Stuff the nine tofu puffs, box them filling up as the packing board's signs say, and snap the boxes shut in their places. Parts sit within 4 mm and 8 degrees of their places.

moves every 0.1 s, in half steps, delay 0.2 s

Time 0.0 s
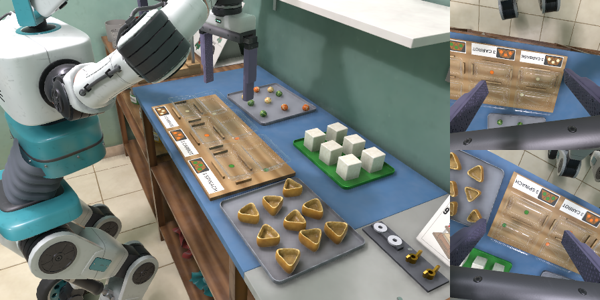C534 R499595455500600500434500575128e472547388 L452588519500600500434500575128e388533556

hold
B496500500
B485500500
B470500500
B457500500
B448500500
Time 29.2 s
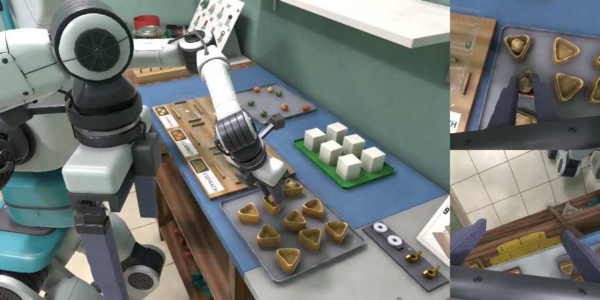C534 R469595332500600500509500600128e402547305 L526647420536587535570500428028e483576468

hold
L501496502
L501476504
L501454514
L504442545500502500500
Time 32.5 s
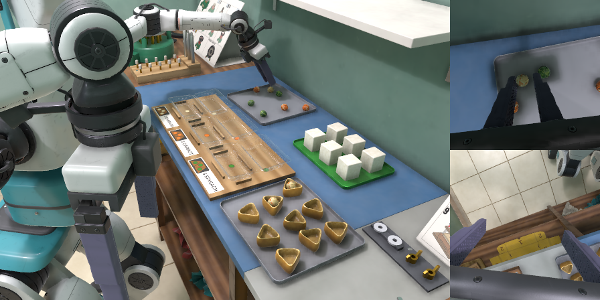C534 R469595332500600500509500600128e402547305 L541646584546587520541500409028e435582565

hold
hold
hold
L499500498
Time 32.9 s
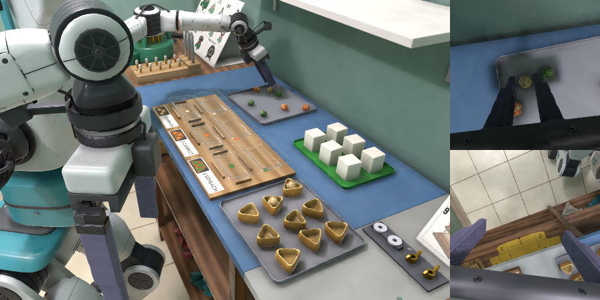C534 R469595332500600500509500600128e402547305 L541646584546587520541500409028e435582565

hold
hold
hold
L504516502
L511532504
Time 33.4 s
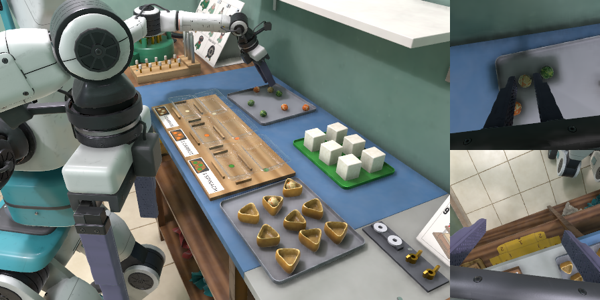C534 R469595332500600500509500600128e402547305 L541646584546587520541500409028e435583566

L512536506
L510532507
L505520504
hold
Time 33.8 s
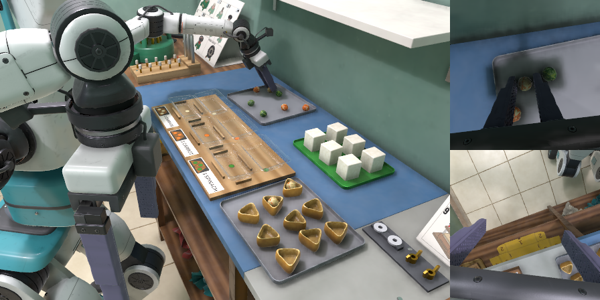C534 R469594332500600500509500600128e402547305 L543653585545587520541500409028e438583564

L500500500
hold
L500500500500500500497
hold
hold
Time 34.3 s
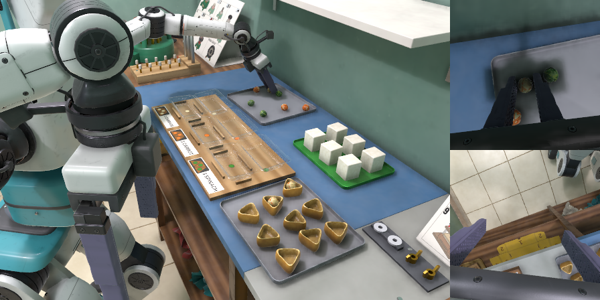C534 R469594332500600500509500600128e402547305 L543654585546587520541500409028e439584564

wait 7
L500500500500500500497
hold
hold
hold
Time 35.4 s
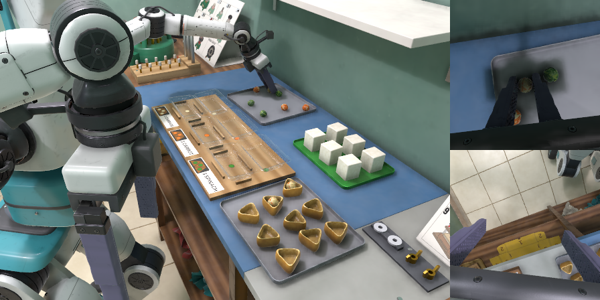C534 R469595332500600500509500600128e402547305 L543654585546587520541500409023e439584564

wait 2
L499476496
L497448487
L493424465
L488416439
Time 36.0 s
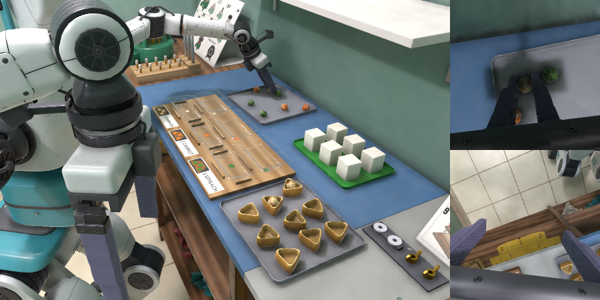C534 R469594332500600500509500600128e402547305 L543648584546587520541500409023e437583565

L480434412
L477464391
L476486380
L474498374e511488494
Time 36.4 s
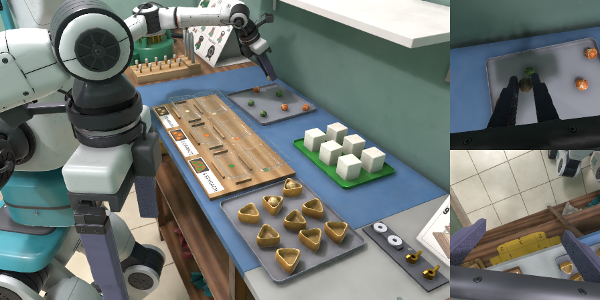C534 R469594332500600500509500600128e402547305 L539634566546586520541500409023e434581566

L474502374e523484490
L474500374e532480486
L472502375
L472502375
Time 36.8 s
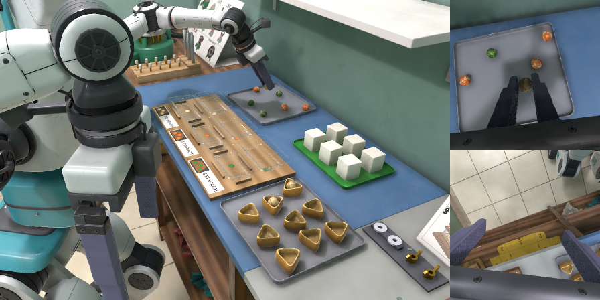C534 R469595332500600500509500600128e402547305 L534634542546586521541500409023e438578564

L474502374
L475502376
L475500376e571468445
L472500375e572466437
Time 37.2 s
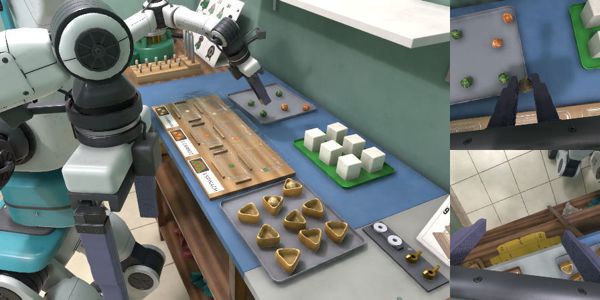C534 R469594332500600500509500600128e402547305 L528634511546586521541500409023e451574557

L473500377e574470425
L473502377e572474417
L473502377
L473500377
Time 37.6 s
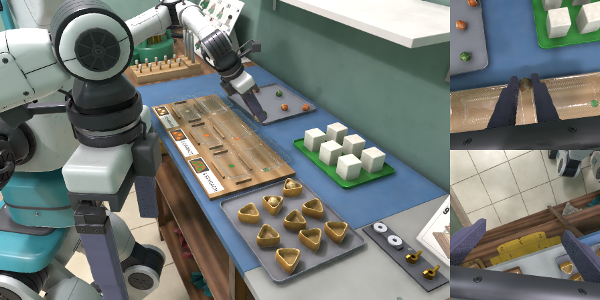C534 R469594332500600500509500600128e402547305 L522634487546586521541500409023e467567540

L474500374
L474500374e547486381
L473500377500500500500e536488379
L473500377e524494378
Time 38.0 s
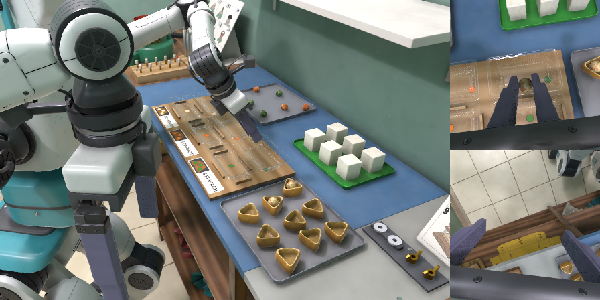C534 R469594332500600500509500600128e402547305 L516634459545587521541500409023e480563516

L473504377e514502378
L473508377e506506380
L474518381
L476526390
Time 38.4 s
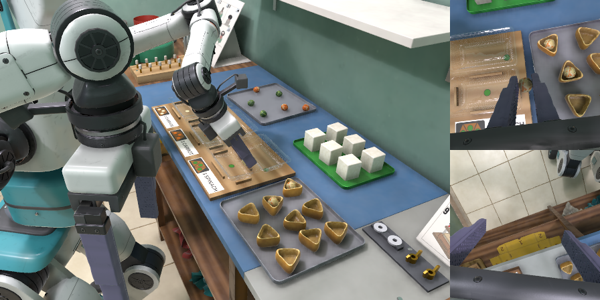C534 R469594332500600500509500600128e402547305 L510635429545587522542501409023e484563488

L483528415
L489524443
L496514472
L500504493
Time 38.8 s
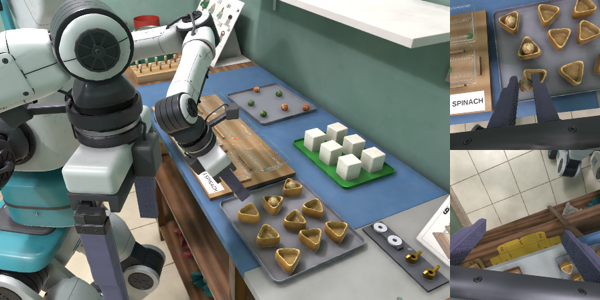C534 R469595332500600500509500600128e402547305 L506640410545587522542501409023e482568469

hold
hold
hold
hold
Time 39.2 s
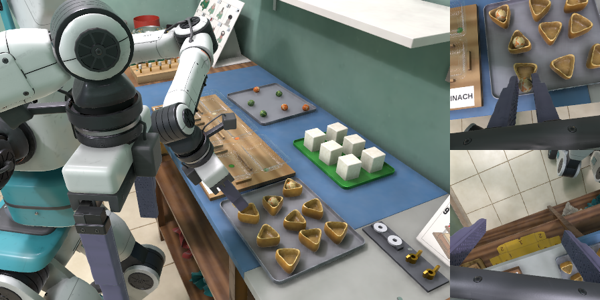C534 R469594332500600500509500600128e402547305 L506641409545587521541500409023e482568468

L522508509
L539518518
L535528516
L522530509
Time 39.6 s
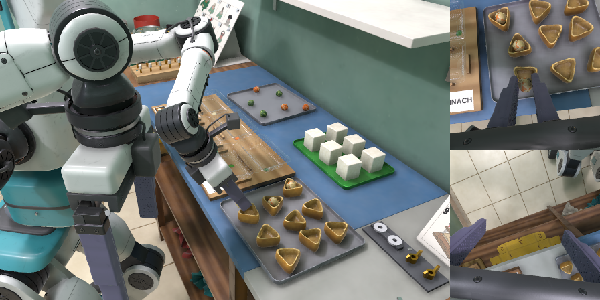C534 R469595332500600500509500600128e402547305 L511644411545587521541500409023e483569470

L511518504
hold
hold
L499500498
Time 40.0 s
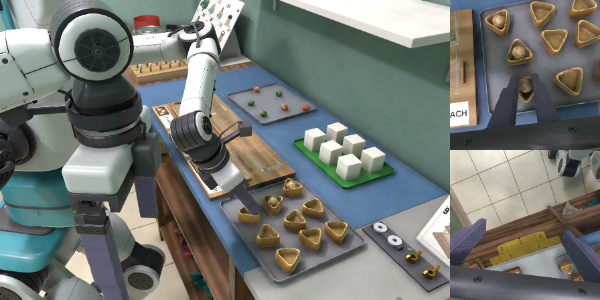C534 R469594332500600500509500600128e402547305 L513647412546587521541500409023e483572471

L499500498500500500506
hold
hold
hold
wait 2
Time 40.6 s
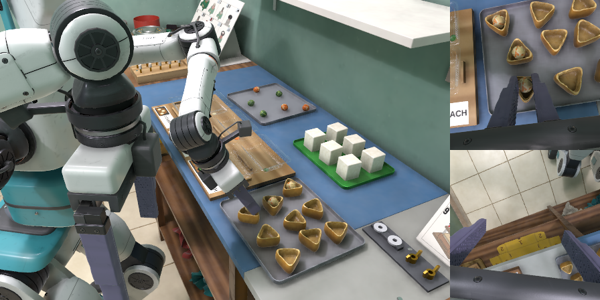C534 R469595332500600500509500600128e402547305 L513647412545587521541500409029e483572471

L501496502
L502476506
L504454515
L513442546500502500500
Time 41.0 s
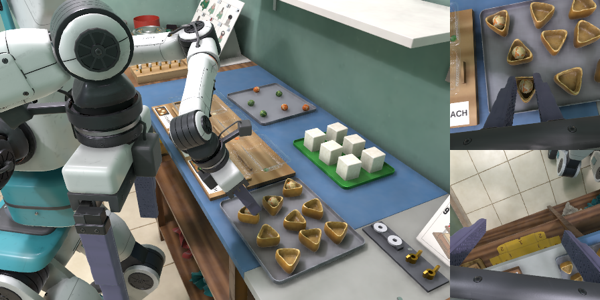C534 R469595332500600500509500600128e402547305 L513643413546587521541500409029e483570472

L521446580
L528468605500504500500
L532490617
L534500623501504502500
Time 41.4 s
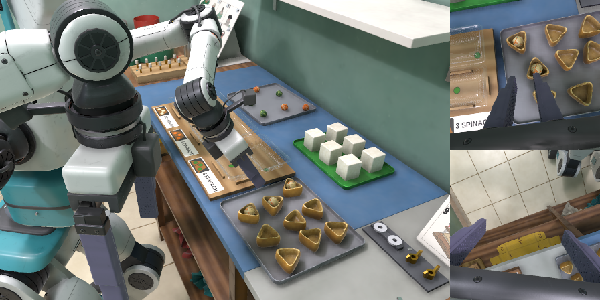C534 R469595332500600500509500600128e402547305 L517634428546586519539500408029e484564489

L534500623501504502500
L531500622500504500500e471500616
L533500621500504500500
L534500623501504502500
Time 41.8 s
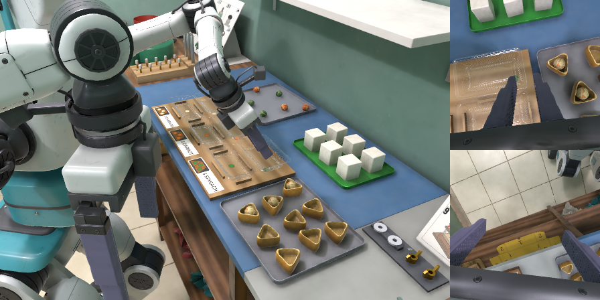C534 R469595332500600500509500600128e402547305 L524634455547587517536499407029e480564516

L534500623503504500500
L532500624502504499500
L533500621500504500500e438516583
L533500621500504500500e436514572
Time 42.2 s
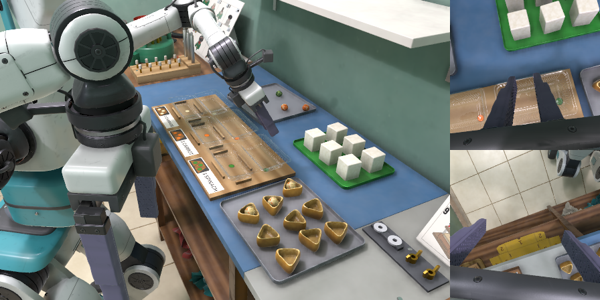C534 R469595332500600500509500600128e402547305 L532634485547587516532500405029e469568539

L533500621500504500500
L532500624502504499500
L534502623502504499500
L533506621500504500500
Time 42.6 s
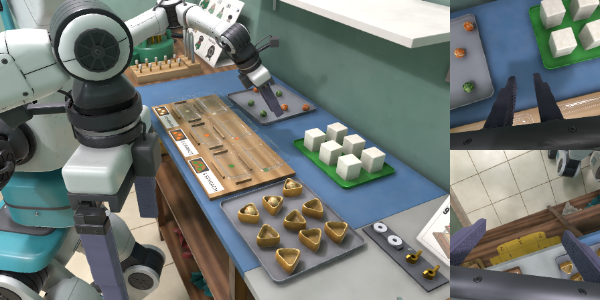C534 R469594332500600500509500600128e402547305 L539634513548587514529500404029e455573554

L531514620500504500500
L530532611502504499500e473518518
L527546598502504499500e481514512
L520546575
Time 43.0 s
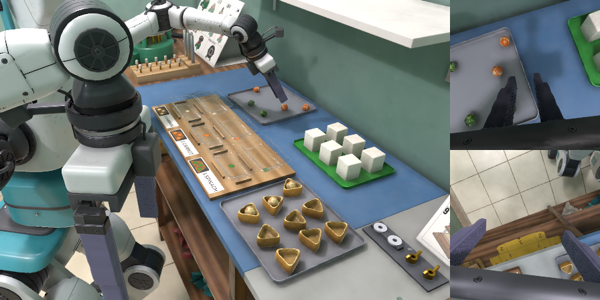C534 R469594332500600500509500600128e402547305 L546638535548587513526499404029e446578560

L513536550502502499500
L505518524
hold
hold
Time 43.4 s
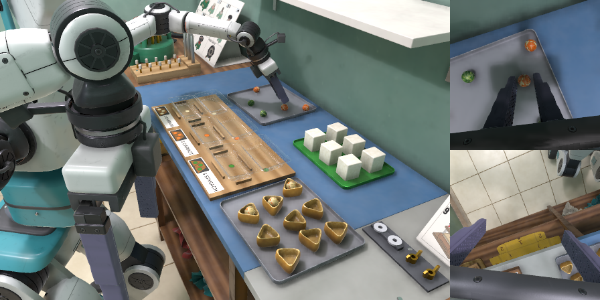C534 R469594332500600500509500600128e402547305 L549646547548587512525500403029e445580561

hold
hold
hold
L507516502
L512532503
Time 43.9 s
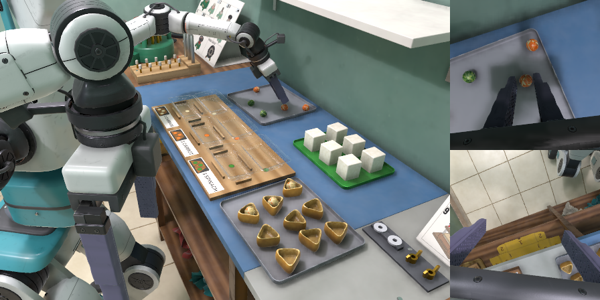C534 R469594332500600500509500600128e402547305 L549646547549586512525500403029e444580561

L514538502
L512534503
L507520502
hold
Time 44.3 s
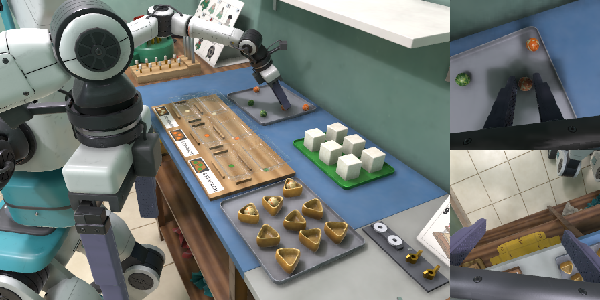C534 R469595332500600500509500600128e402547305 L552653548548587512525500403029e448582560

hold
L500500500500500500497
hold
hold
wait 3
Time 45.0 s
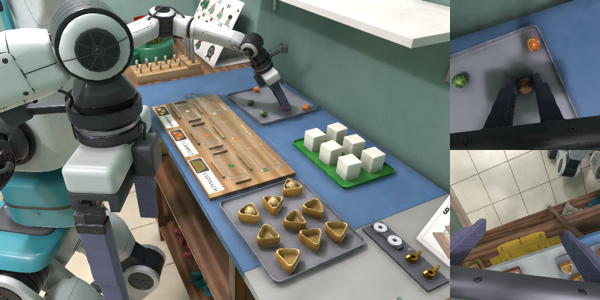C534 R469594332500600500509500600128e402547305 L552654548549587512525500403025e448582560

hold
hold
hold
L500500500500500500497
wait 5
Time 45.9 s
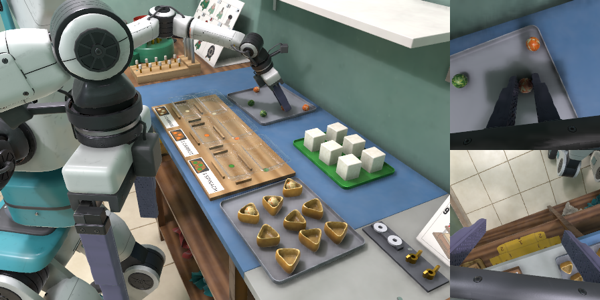C534 R469595332500600500509500600128e402547305 L552654548549587512525500403023e448582560

L498476494
L499450486
L499426466
L496418442e514470489
L494434414e524468482
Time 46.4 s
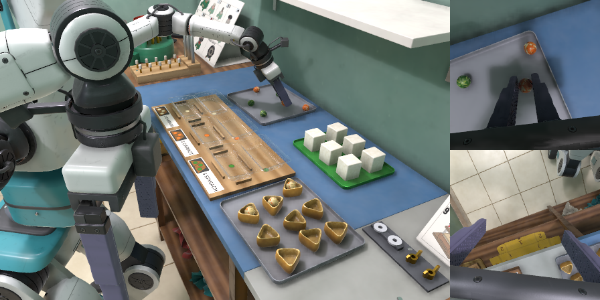C534 R469594332500600500509500600128e402547305 L551642542549586512525500403023e448580560

L494462391e533472474
L493486379
L493496376
L492500375
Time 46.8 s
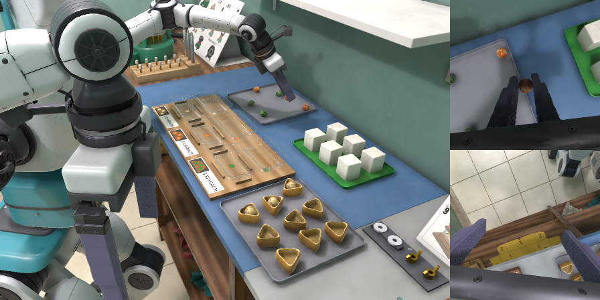C534 R469595332500600500509500600128e402547305 L550634522549586513525500403023e454574554

L490500376
L490500376e557478436
L493500376
L493500376
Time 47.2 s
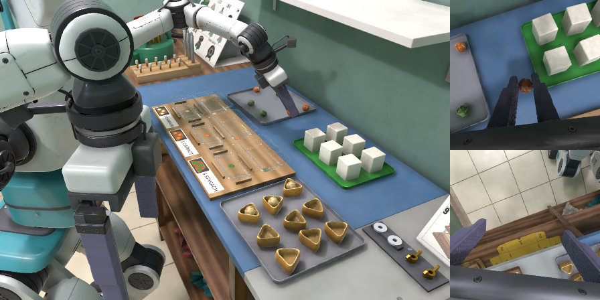C534 R469594332500600500509500600128e402547305 L548634491549586513525500403023e467570543

L492502378
L492500378
L490500376e541490403
L492500375e535490398
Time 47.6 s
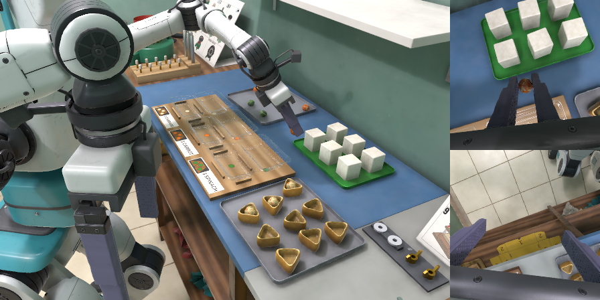C534 R469595332500600500509500600128e402547305 L547634467548587513525500403023e478568524

L493500376e528496392
L493504376e520502391
L492508378
L491518383
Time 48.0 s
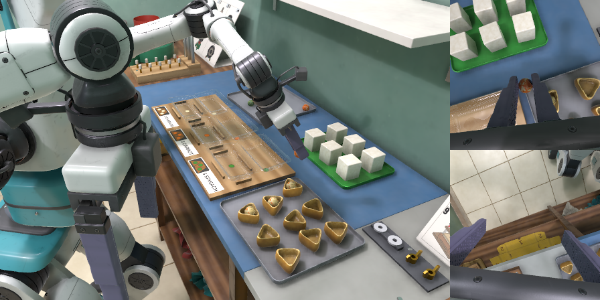C534 R469595332500600500509500600128e402547305 L545635436548587513525500403023e485566500

L493526392
L494526416
L497520444
L499512473
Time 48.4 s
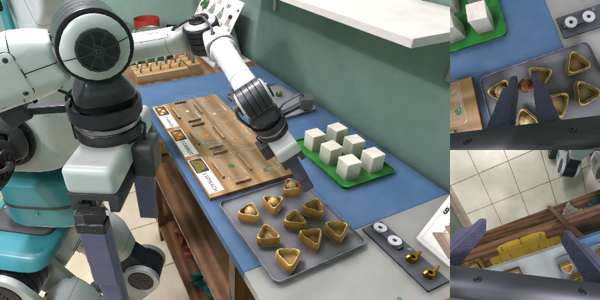C534 R469595332500600500509500600128e402547305 L543639417548587513525501403023e485571478

hold
hold
hold
hold
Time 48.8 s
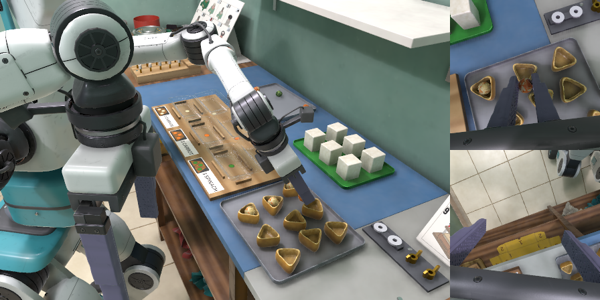C534 R469594332500600500509500600128e402547305 L543641413548587512525500403023e484572474

hold
L522508506
L540518512
L537528512
L524530505
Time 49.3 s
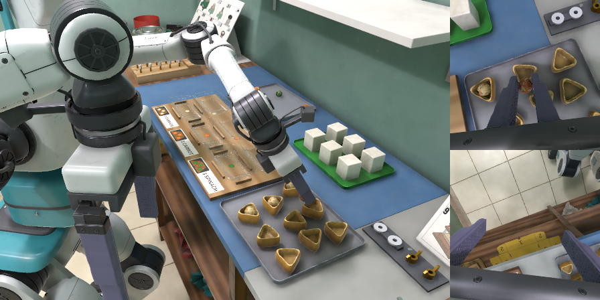C534 R469594332500600500509500600128e402547305 L546642414548587512525500403023e485574474

L510520503
hold
hold
hold
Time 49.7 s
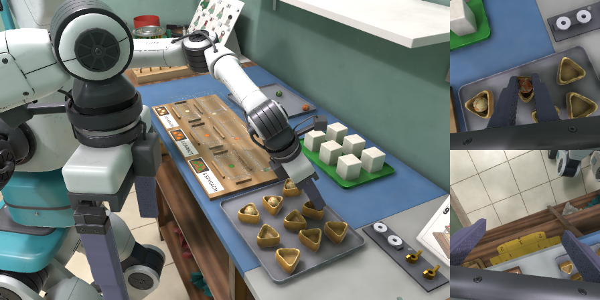C534 R469594332500600500509500600128e402547305 L550647415548587512525500403023e485577474

L502500499500500500505
hold
L499500498
hold
hold
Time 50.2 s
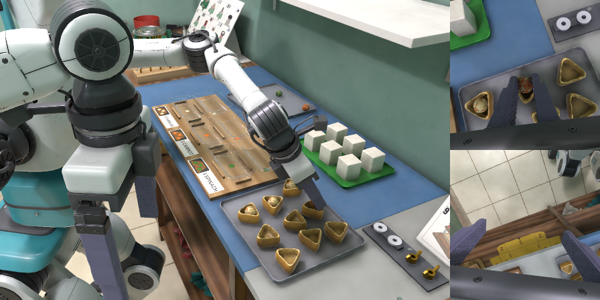C534 R469595332500600500509500600128e402547305 L551647415548587512525500403023e485577473

hold
L501496502
L499474506
L495450516
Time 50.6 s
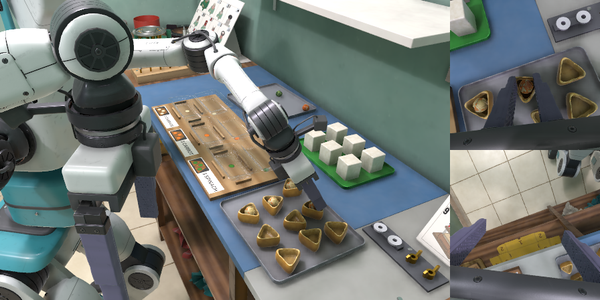C534 R469595332500600500509500600128e402547305 L551647415548587512525500403028e485577474

L489442549500502500500
L483448586
L478468613498504501500
L474490624
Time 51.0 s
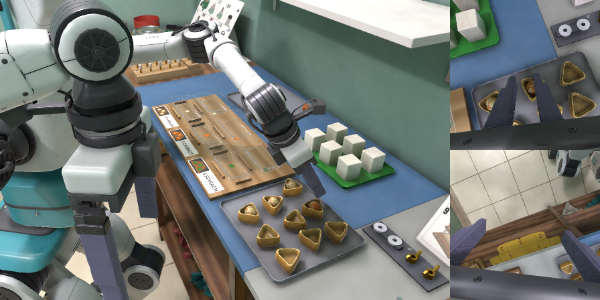C534 R469595332500600500509500600128e402547305 L549637423549586512524500403028e485569486

L473502629501504502500
L472502630501504502500e468490626
L472502630501504502500e456492623
L472502630501504502500
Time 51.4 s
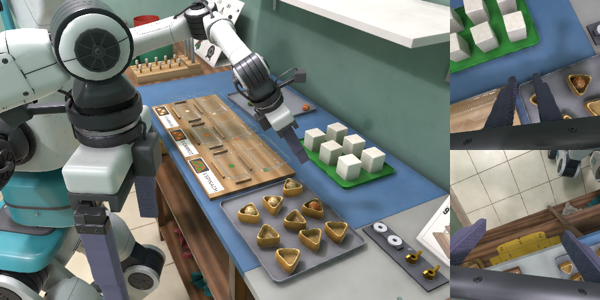C534 R469595332500600500509500600128e402547305 L543634450549586510520499402028e481566516

L473502629501504502500
L473502629501504502500
L473502629501504502500
L473502629501504502500e410520590
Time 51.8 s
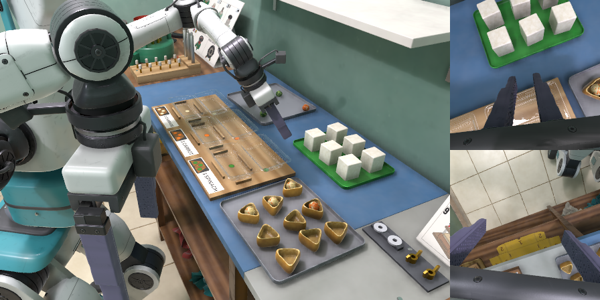C534 R469595332500600500509500600128e402547305 L537634478550586508517499401028e467569542

L472500628501504502500
L472500628501504502500
L472502628501504502500
L473502629501504502500
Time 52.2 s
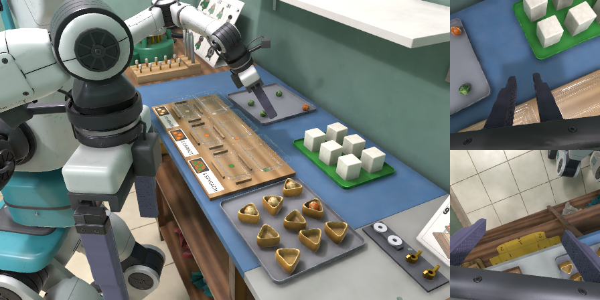C534 R469594332500600500509500600128e402547305 L531634506550587506513500401028e445575560

L475504628500504500500
L475514625500504500500
L475532618
L478548605503502500500
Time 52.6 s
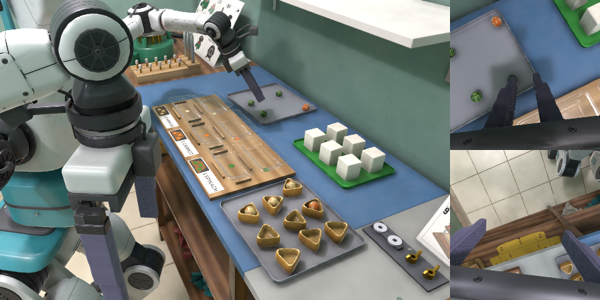C534 R469595332500600500509500600128e402547305 L525635534550587504510499400028e424585569

L483546579503502500500
L487536553
L495520526
L499506508500500500500
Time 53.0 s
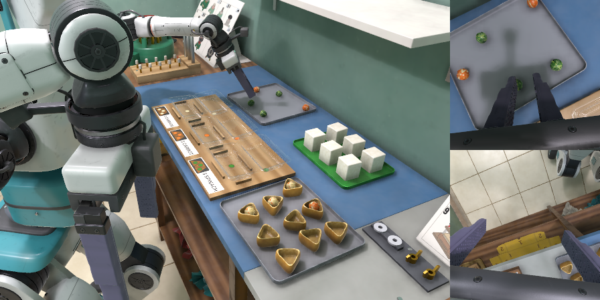C534 R469594332500600500509500600128e402547305 L520644555550587504508500400028e413589570

L500500500
hold
L502502499
L506516498
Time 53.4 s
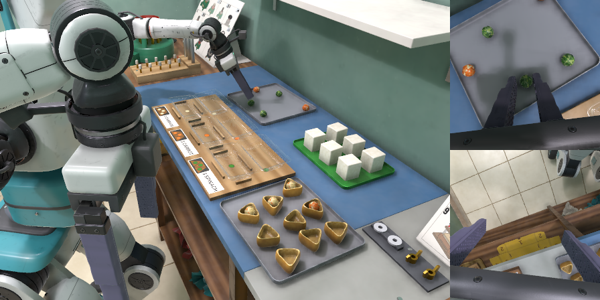C534 R469594332500600500509500600128e402547305 L520646557550587504508500400028e413589570

L510532500
L511536501
L511532501
L506520501
